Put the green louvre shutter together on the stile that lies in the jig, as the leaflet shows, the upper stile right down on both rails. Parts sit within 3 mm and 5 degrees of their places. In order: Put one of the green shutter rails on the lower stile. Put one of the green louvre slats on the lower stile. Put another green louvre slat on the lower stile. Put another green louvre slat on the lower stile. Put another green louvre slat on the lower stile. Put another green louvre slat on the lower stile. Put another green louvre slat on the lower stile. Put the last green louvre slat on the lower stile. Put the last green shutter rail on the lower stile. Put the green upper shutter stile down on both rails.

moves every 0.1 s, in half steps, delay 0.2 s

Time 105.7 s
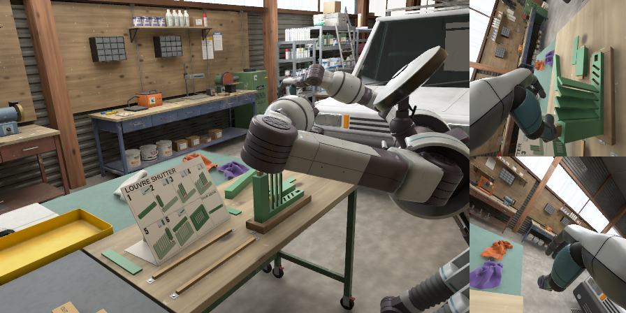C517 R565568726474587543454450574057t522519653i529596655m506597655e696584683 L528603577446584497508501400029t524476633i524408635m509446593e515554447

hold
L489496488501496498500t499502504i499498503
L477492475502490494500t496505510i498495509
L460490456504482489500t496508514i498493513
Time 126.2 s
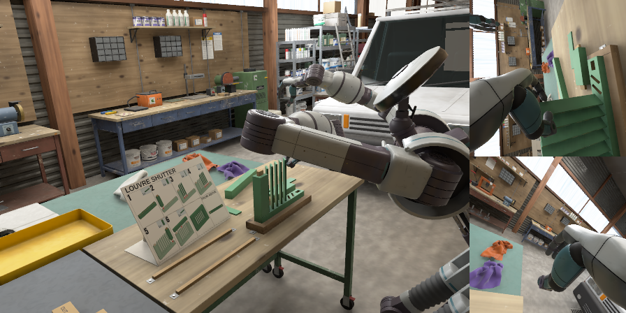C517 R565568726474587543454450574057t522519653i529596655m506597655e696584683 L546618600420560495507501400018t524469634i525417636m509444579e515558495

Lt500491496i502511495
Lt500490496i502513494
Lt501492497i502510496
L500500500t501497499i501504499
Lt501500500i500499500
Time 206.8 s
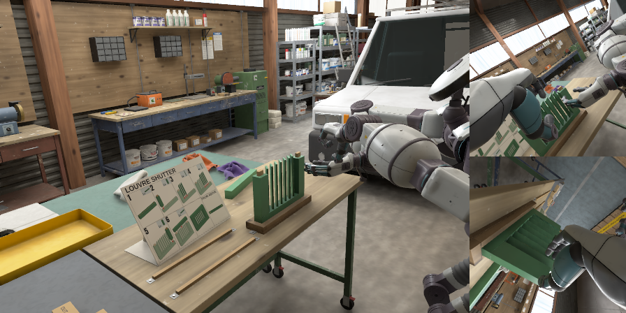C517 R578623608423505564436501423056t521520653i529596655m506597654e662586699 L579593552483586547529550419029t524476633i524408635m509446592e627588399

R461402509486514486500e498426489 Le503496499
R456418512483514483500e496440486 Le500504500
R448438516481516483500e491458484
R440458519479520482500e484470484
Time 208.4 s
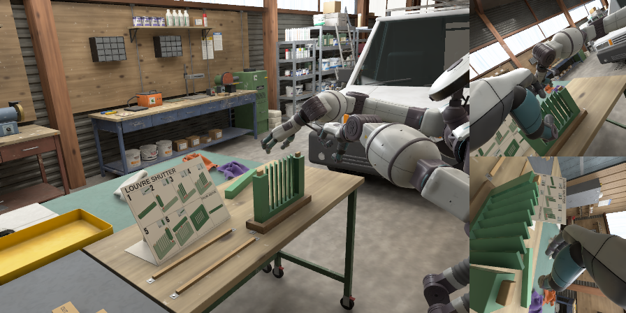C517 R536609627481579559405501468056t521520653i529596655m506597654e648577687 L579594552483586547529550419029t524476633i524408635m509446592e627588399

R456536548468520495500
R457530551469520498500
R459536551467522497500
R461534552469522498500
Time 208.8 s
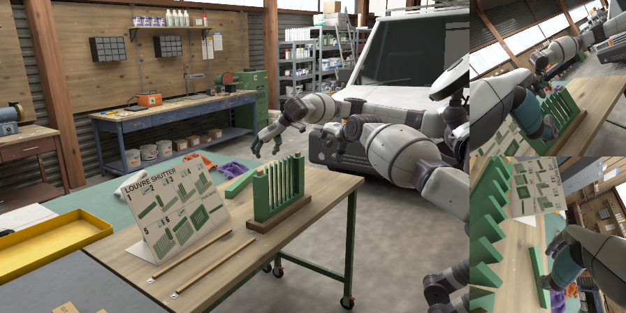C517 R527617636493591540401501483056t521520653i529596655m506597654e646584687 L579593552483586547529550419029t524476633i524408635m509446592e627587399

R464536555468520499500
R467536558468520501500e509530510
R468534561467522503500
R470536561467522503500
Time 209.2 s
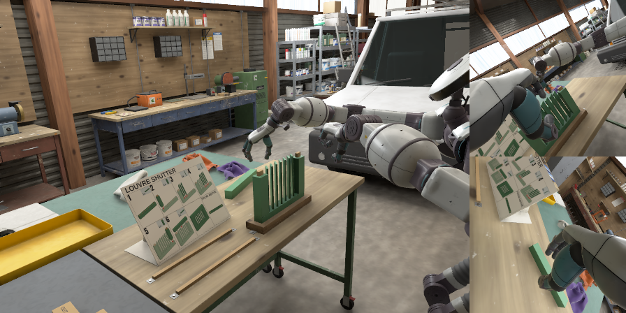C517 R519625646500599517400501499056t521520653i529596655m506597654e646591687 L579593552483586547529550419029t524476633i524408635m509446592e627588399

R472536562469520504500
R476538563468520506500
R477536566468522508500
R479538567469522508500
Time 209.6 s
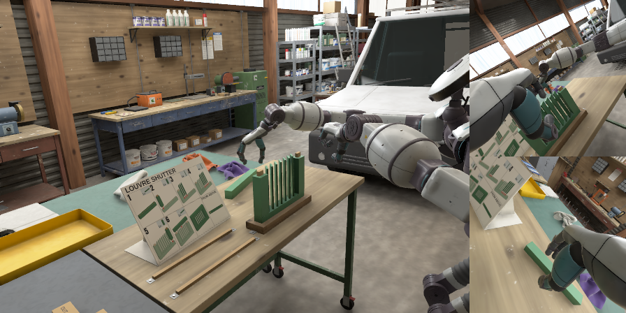C517 R512632659500600493401501514056t521520653i529596655m506597654e648600688 L579593552483586547529550419029t524476633i524408635m509446592e627588399

R479538567469522510500
R479540567469522510500e517536506
R481542565471522511500e515534505
R483542560474520512500
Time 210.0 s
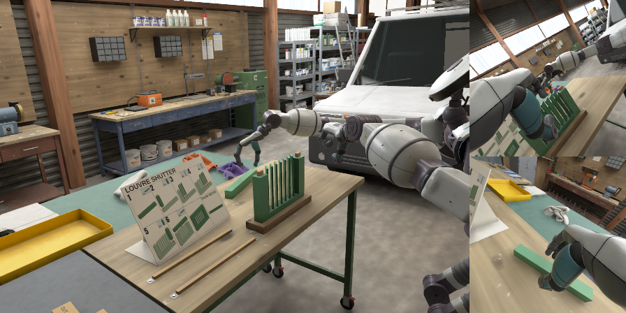C517 R507640672491595469405500530056t521520653i529596655m506597654e651608689 L579593552483586547529550419029t524476633i524408635m509446592e627588399

R488546547479516512500
R491544533485512507500
R496536518492506504500
R499524504
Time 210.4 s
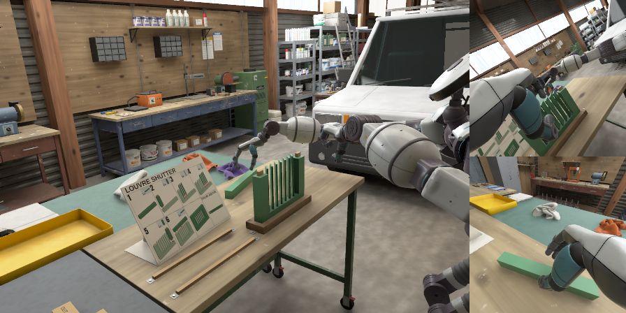C517 R503650683479587455409500542056t521520653i529596655m506597654e653616689 L579593552483586547529550419029t524476633i524408635m509446592e627588399

R501514498
hold
R500500500
hold
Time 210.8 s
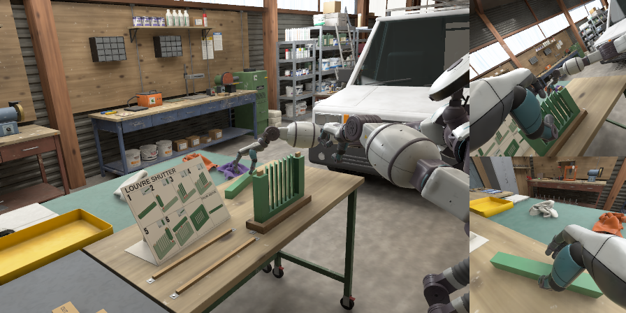C517 R503654685478585453410500544056t521520653i529596655m506597654e653618689 L579593552483586547529550419029t524476633i524408635m509446592e627588399

L499500502
L495502515496502501500
L487504531490502503500
L476510557483504507500
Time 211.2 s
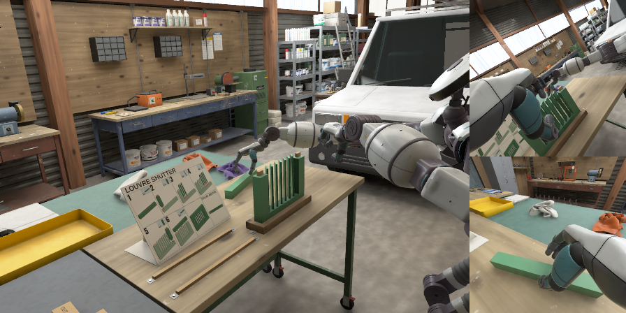C517 R503654684478586453410500544056t521520653i529596655m506597654e653618689 L579593553483587547529549418029t524476633i524408635m509446592e625587401

L468514580478506509500
Re502500501 L462516597473508512500e384478606
L459516604472508513500e387468621
L461516605471508515500
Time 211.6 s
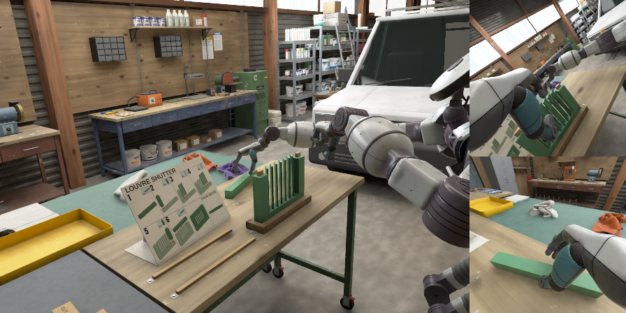C517 R503654685478586453410500544056t521520653i529596655m506597654e653618689 L572596568480592534522538410029t524476633i524408635m509446592e605585417

L462516603471508517500
L462516603471508517500
L461518605472506518500e433466635
L462520603474506519500e448464630
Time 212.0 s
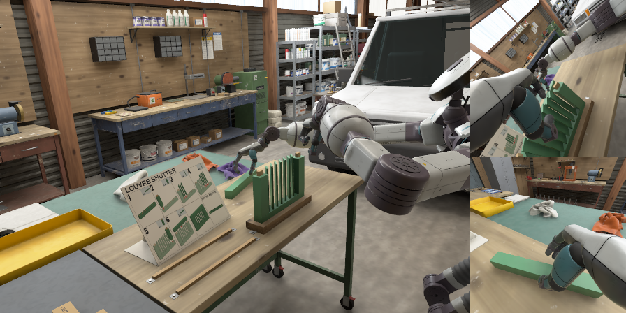C517 R503654685478586453410500544056t521520653i529596655m506597654e653618689 L563600590472595515513519403029t524476633i524408635m509446592e585579446

L465522594477508517500e460470620
L472526573480506514500e472482596
L480526550487504512500e484490564
L489526524494502506500
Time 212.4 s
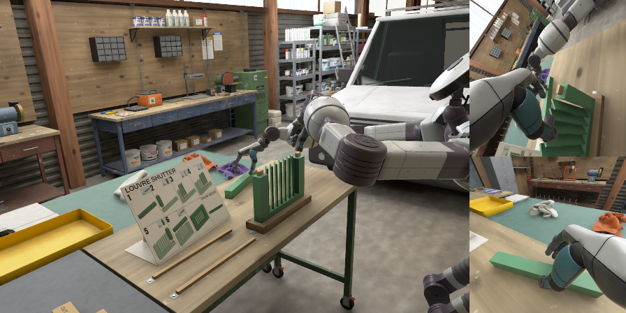C517 R503654685477586453410500544056t521520653i529596655m506597654e653617689 L555605609462593500507503400029t524476633i524408635m509446592e575573471

L495516507
L499512497
hold
hold
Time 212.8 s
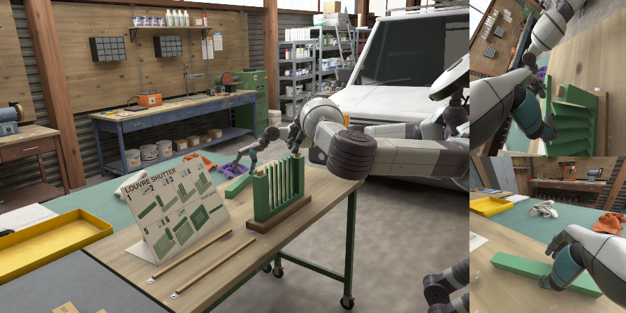C517 R503654684478586453410500544056t521520653i529596655m506597654e653618689 L553609612460592497507500400029t524476633i524408635m509446592e574573475

hold
L500504500
L500510500499500502500
L501516498
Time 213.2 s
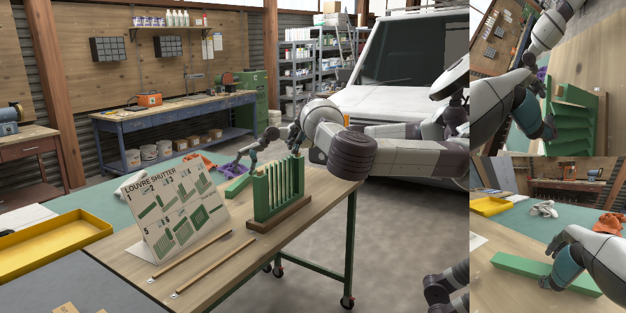C517 R503654685478586453410500544056t521520653i529596655m506597654e653618689 L553609612460591497506500400029t524476633i524408635m509446592e574573475

L501520498
L500520500
L500518500
L500514500
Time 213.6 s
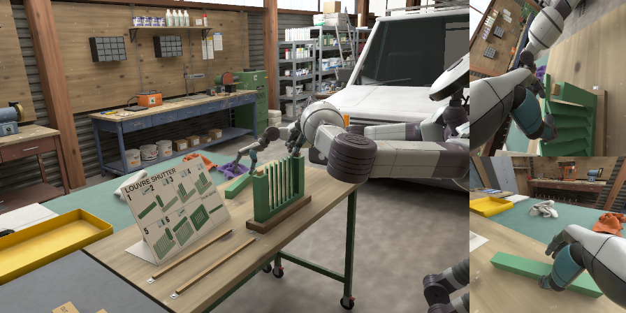C517 R503654685478586453410500544056t521520653i529596655m506597654e653618689 L553613612459591497507500400029t524476633i524408635m509446592e574575475

L500510500
hold
hold
hold
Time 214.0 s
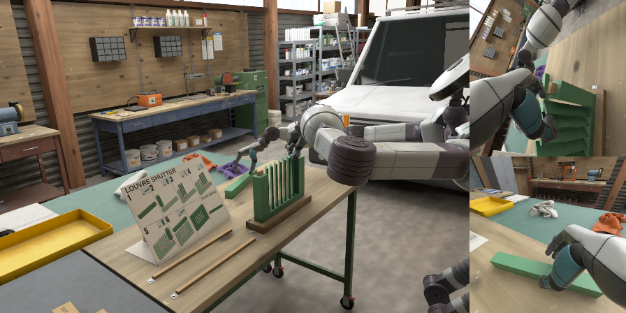C517 R503654685478586453410500544056t521520653i529596655m506597654e653618689 L553615612459591497506500400029t524476633i524408635m509446592e574577475

Lt500497500i501503500
Lt500496500i501505500
Lt500496500
Lt500496500i500505500
Lt500496500i500505500
Li501505500
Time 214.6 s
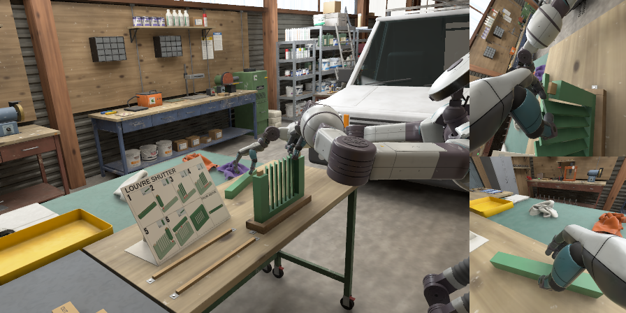C517 R503654685478586453410500544056t521520653i529596655m506597654e653618689 L553615612459591497507500400022t524472634i525414635m509446592e574577475

Lt500501499i500500499
Lt500499499i500502499m500500498
Lt500496498i500504498m500501496
hold
Lt500495499i501506499m500500496
Lm500500496
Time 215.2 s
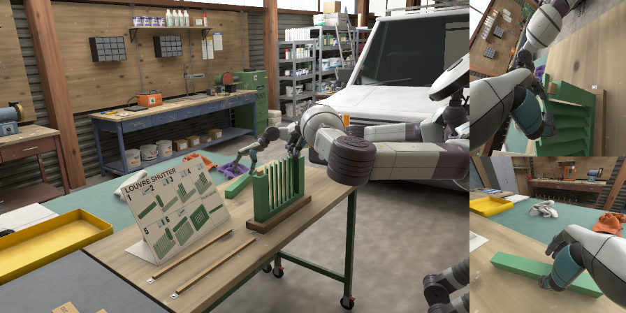C517 R503654685478586453410500544056t521520653i529596655m506597654e653618689 L553615612459591497507500400019t524470633i525416635m509446590e574577475

Lm500500496
Lm500500496
Li501506498m500500496
hold
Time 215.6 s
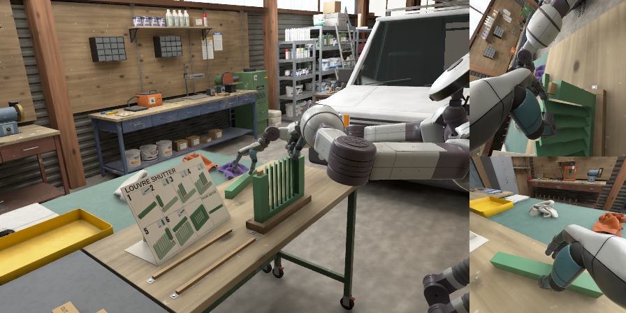C517 R503654685478586453410500544056t521520653i529596655m506597654e653618689 L553615612459591497507500400018t524470633i526416635m509446585e574577475

Lm500499497
L502502501
L504502499
L504500499m500499499
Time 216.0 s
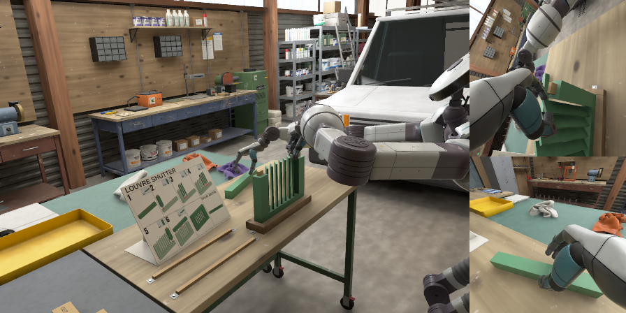C517 R503654685478586453410500544056t521520653i529596655m506597654e653618689 L553615612459591497507500400018t524469633i526416635m509445580e574577475

L502500501
hold
hold
hold
R500492500 Lt500498499i500503499
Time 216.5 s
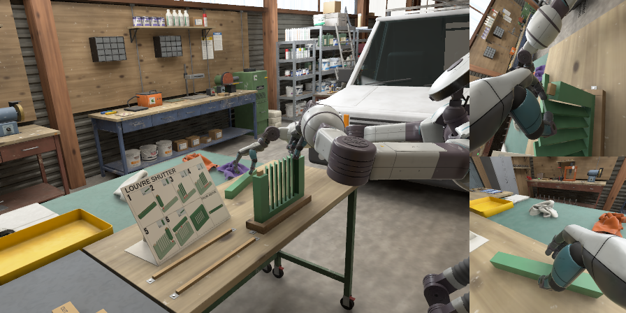C517 R503654685478586453410500544056t521520653i529596655m506597654e653618689 L554615612459591497507500400019t524469634i526416635m509444579e574577475

R500484500 Lt499500500i500501500
Lt500501500i500499500
hold
R500508500 Lt500501500i500499500
R498516499 Lt500502500
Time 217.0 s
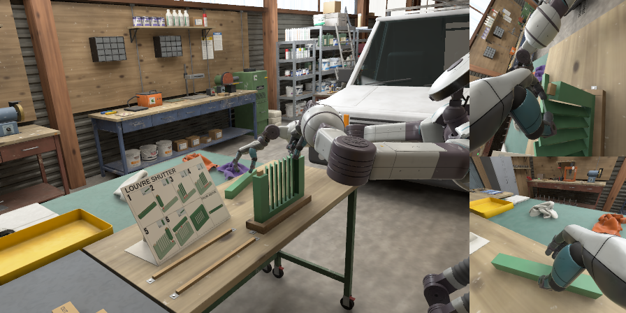C517 R503652685478586453410500544056t521520653i529596655m506597654e653617689 L554615612459591497507500400021t524470634i525414636m509444579e574577475

Lt500506500i499495500m500500501
R500504500 Lt500507500i499493499m500501506
L501496498t500503500i499495500m500502509
L503490499i500498500m500501509
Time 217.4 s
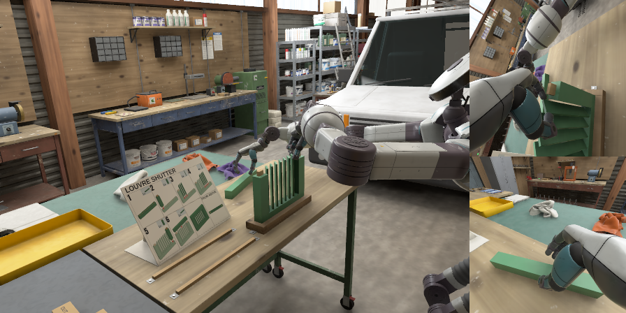C517 R503654685478586453410500544056t521520653i529596655m506597654e653618688 L554615612459591497507500400027t524475634i525411635m509444580e574577475

L500476500m500500507
Re502500501 L499464497e503478497
L496452482m500500503e507476486
L494446462e511480468
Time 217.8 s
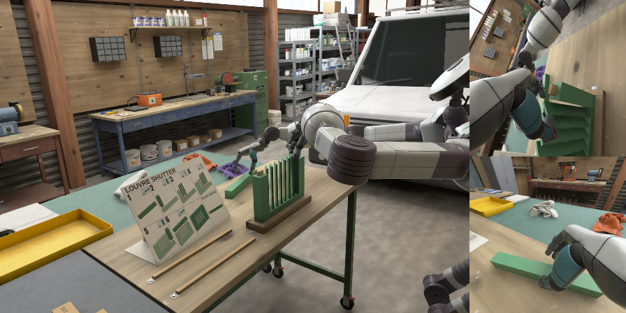C517 R503654684478586453410500544056t521520653i529596655m506597654e653618689 L554612612459591497506500400029t524476634i525408635m509446591e574574475

L488454437e517486445
L485464416e525490422
L482476400
L482486396
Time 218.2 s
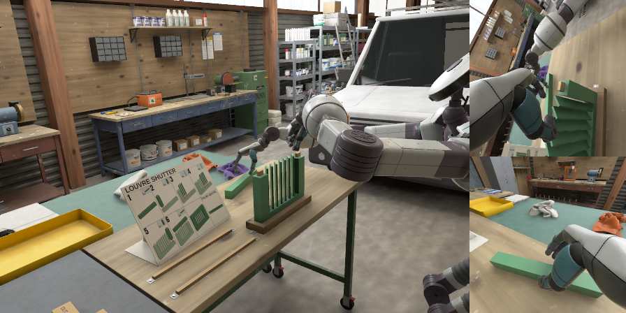C517 R503654685477586453410500544056t521520653i529596655m506597654e653618689 L552602602458591497506500400029t524476634i525408635m509446593e578571463

L480486395
L480488395e544508412
L480486393e547508415
L482486394e551510416
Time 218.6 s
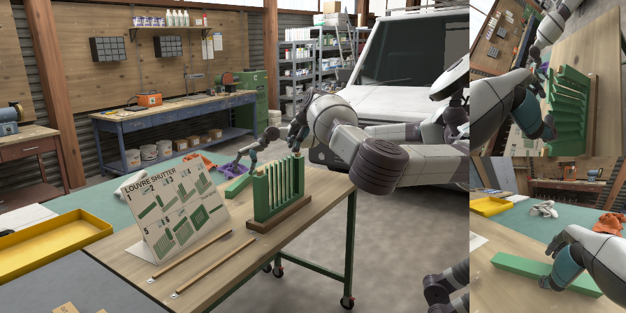C517 R503654684478586453410500544056t521520653i529596655m506597654e653618689 L548598579458591498506500400029t524476634i525408635m509446593e587574443

L482486394
L480488395
L480486402
L483488411
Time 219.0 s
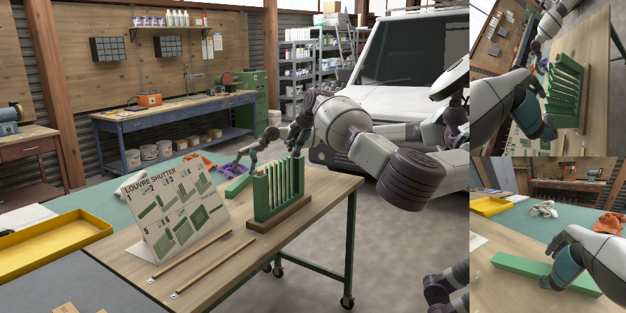C517 R503654684478586453410500544056t521520653i529596655m506597654e653618689 L545595556458591497506500400029t524476634i525408635m509446593e598577426

L487492434e535506461
L493496459e524500474
L496498482
L498498495500500500500
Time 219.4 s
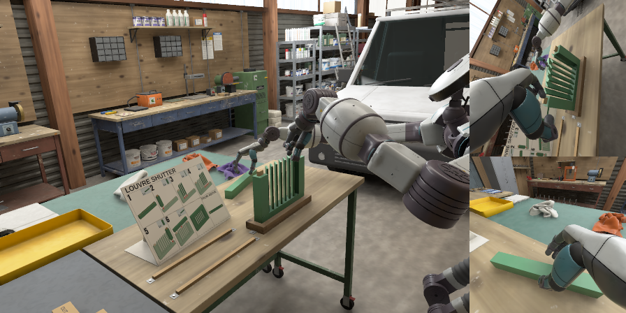C517 R503654684478586453410500544056t521520653i529596655m506597654e653618689 L541593539459591497506500400029t524476634i525408635m509446593e606579417

hold
hold
R501508498
R499520496
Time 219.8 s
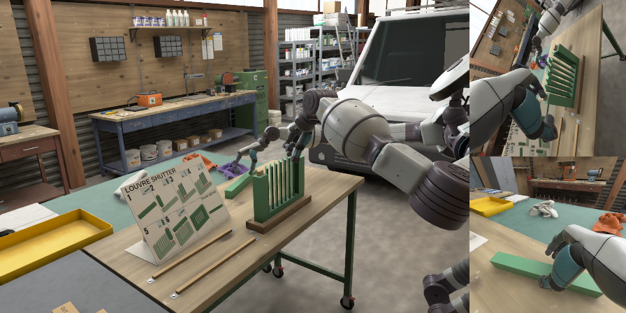C517 R503654685478586453410500544056t521520653i529596655m506597654e653618689 L541593538459591497506500400029t524476634i525408635m509446593e606579417

R496530492
R494536487 L499500502
R493536483e496512492
R491532482e496508492
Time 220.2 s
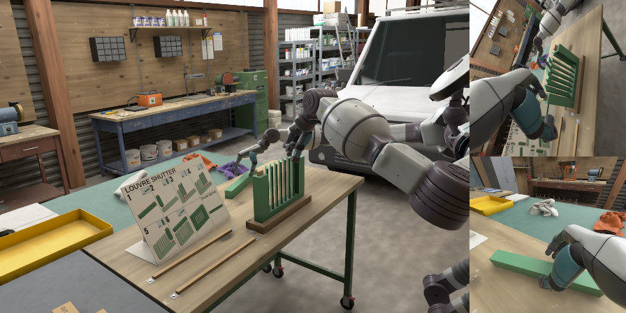C517 R503659683478586453410500544056t521520653i529596655m506597654e652621687 L541593538459591497506500400029t524476634i525408635m509446593e606579417

R492524487
R493520489
R494512494
R496508494
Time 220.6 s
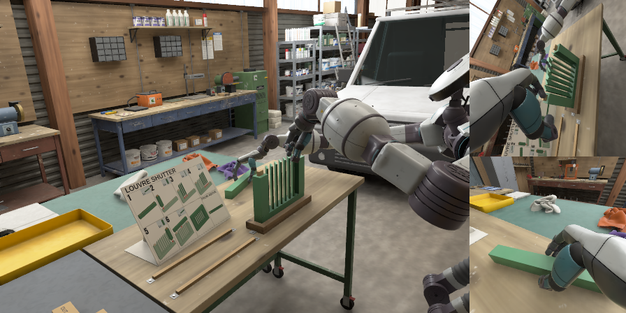C517 R501665680478586453410500544056t521520653i529596655m506597654e651623685 L541593538459591497506500400029t524476634i525408635m509446593e606579417

R497504497
hold
hold
hold
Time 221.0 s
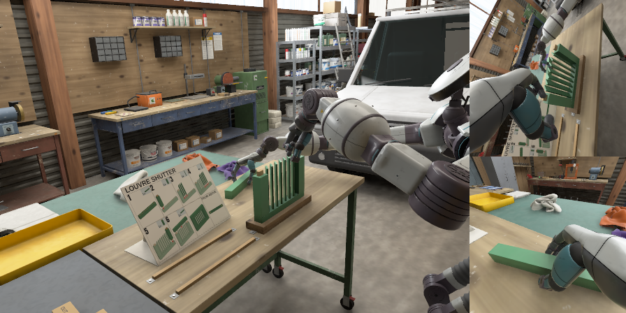C517 R500667679478586453410500544056t521520653i529596655m506597654e650623685 L541593538459591497506500400029t524476634i525408635m509446593e606579417

Rt500503500i500496500m500497501
Rt500505500i500495500m500496501
Ri500495500m500495500
Rt500504500i500494500m500494500
Rt500504500i500494500m500494500
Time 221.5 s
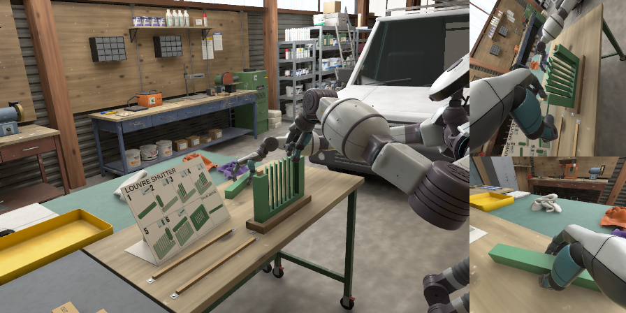C517 R500667679478586453410500544048t522524653i529592655m506593655e650623685 L541593538459591497506500400029t524476634i525408635m509446593e606579417

Ri500494500m500495500
Rt500504500i500499500m500494500
Rt500504500m500494500
Rt499500500i500498500m500499500
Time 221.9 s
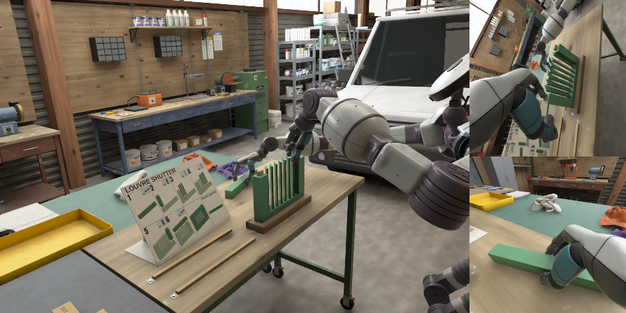C517 R500667679478586453410500544038t522527653i529586655m506586655e650623685 L541593538459591497506500400029t524476634i525408635m509446593e606579417

Rt500509498i500491498m500497498
Rt501519496i500486497m500494497
Rt502526493i500483495m500491496
hold
Rt502526493i500482495m501490497
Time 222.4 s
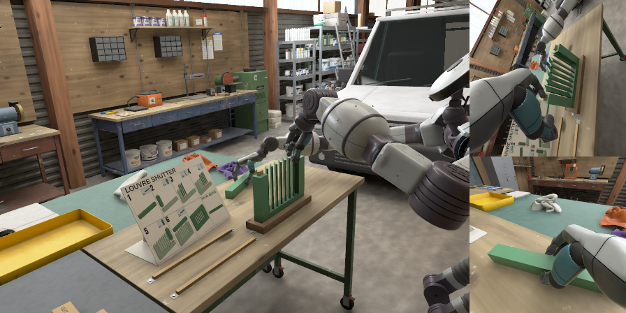C517 R500667679478586453410500544034t521530653i530584654m506584654e650623685 L541593538459591497506500400029t524476634i525408635m509446593e606579417

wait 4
R500498500
R500494500
R500486500
R500474500
R502460501
R502446501
R500440500
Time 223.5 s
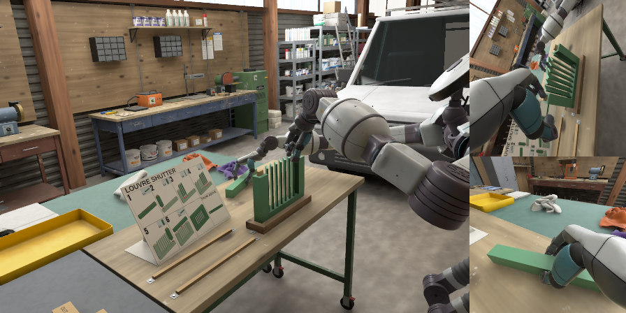C517 R500663679478586453410500544034t521529653i530584654m506584654e650621685 L541593538459591497506500400029t524476634i525408635m509446593e606579417

R500442500
R500452500e500474506
R500464500t504526493i500483495e502478505
R502480501
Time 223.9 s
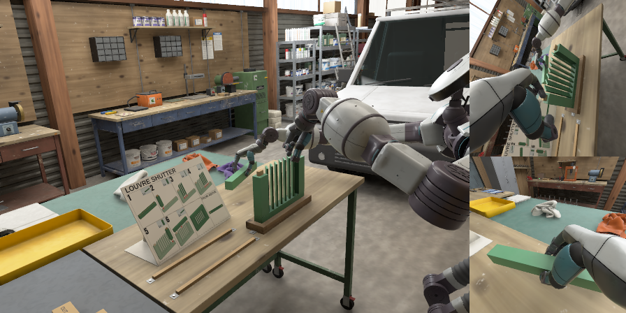C517 R500651679477586453410500544034t521529653i530584654m506584654e650616687 L541593538459591497506500400029t524476634i525408635m509446593e606579417

hold
hold
hold
R503490491
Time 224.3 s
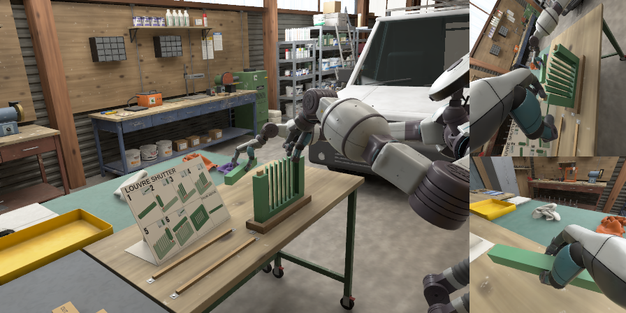C517 R500648679478586453410500544034t522529653i530584654m506584654e650615687 L541593538459591497506500400029t524476634i525408635m509446593e606579417

R510480478500502500500
R521468459500504500500
R531458443500506500500
R538446429500506500500
R541438419500506500500e523474525
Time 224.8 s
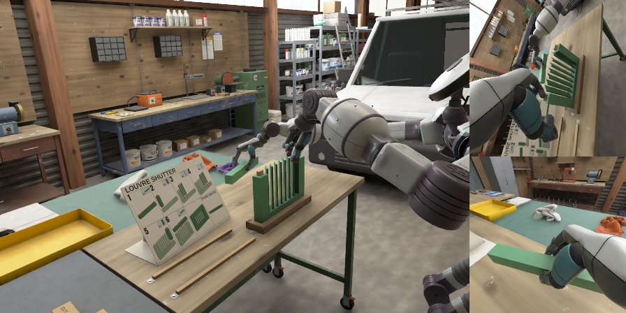C517 R503644673476586454411500546034t522529653i530584654m506584654e654613691 L541593538459591497506500400029t524476634i525408635m509446593e606579417

R543438415499506497500
R543438413499508497500
R543436413499508497500
R543436413499506497500
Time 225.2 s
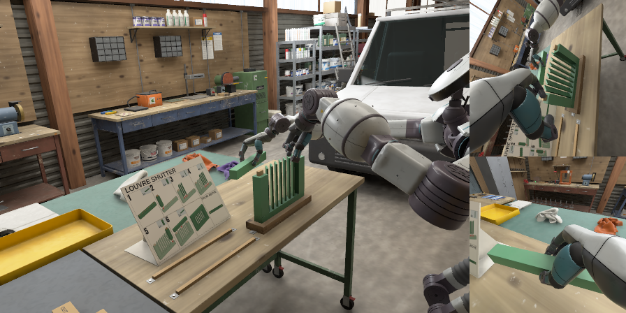C517 R512631656474586455414500551034t522529653i530584654m506584654e659609695 L541593538459591497506500400029t524476634i525408635m509446593e606579417

R543436415499506497500e496470501
R541436413501506498500e489468496
R541436413501506498500e481468489
R541438413499506497500e477470486
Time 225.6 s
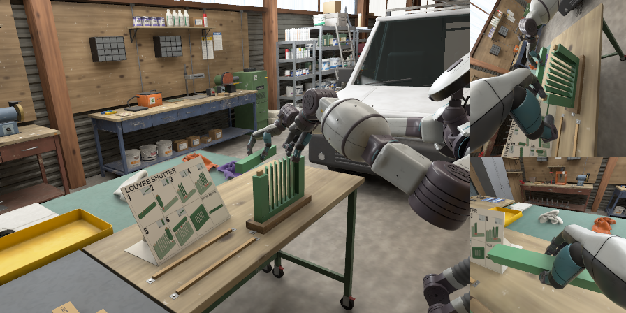C517 R521618637471585457417500556034t522529653i530584654m506584654e658603696 L541593538459591497506500400029t524476634i525408635m509446593e606579417

R543436413499508497500e477464486
R543438413499508497500e469464479
R541440413501506498500e465464473
R541450415501506498500e466466471
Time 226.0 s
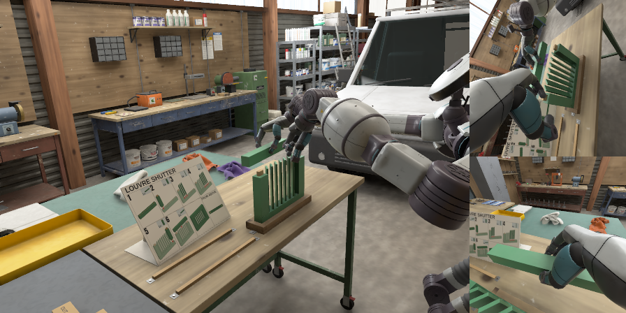C517 R530604619469585458421501561034t522529653i530584654m506584654e653596692 L541593538459591497506500400029t524476634i525408635m509446593e606579417

R535468423501506498500e471472475
R530488439499506497500
R521506459
R511516476
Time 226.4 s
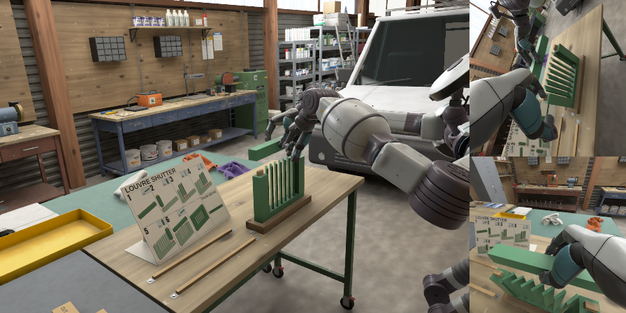C517 R538596602467585460424501565034t522529653i530584654m506584654e647591687 L541593538459591497506500400029t524476634i525408635m509446593e606579417

R506520489
R501514496
R500506500
hold
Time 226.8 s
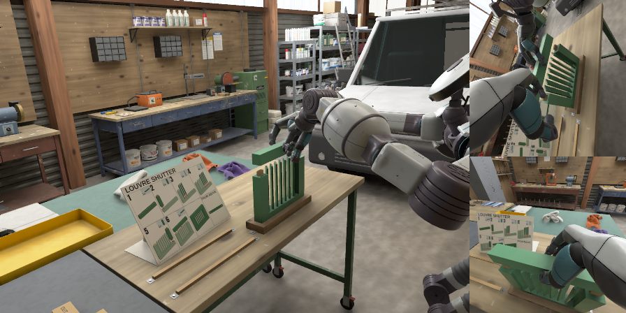C517 R540599597467585460425502566034t522529653i530584654m506584654e646593686 L541593538459591497506500400029t524476634i525408635m509446593e606579417

hold
R502496501
R504492501
R504490501
R505490498502502501500
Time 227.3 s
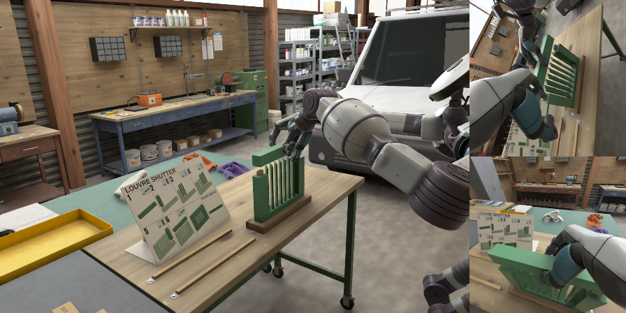C517 R540599597467585460425502566034t522529653i530584654m506584654e646593686 L541593538459591497506500400029t524476634i525408635m509446593e606579417

R504492495
R501494492501500503500
R500496494
R501498498
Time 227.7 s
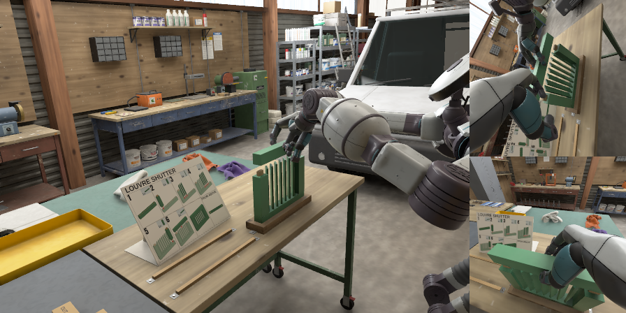C517 R541598596466586461425501567034t522529653i530584654m506584654e645592686 L541593538459591497506500400029t524476634i525408635m509446593e606579417

hold
hold
R504494501
R504488501
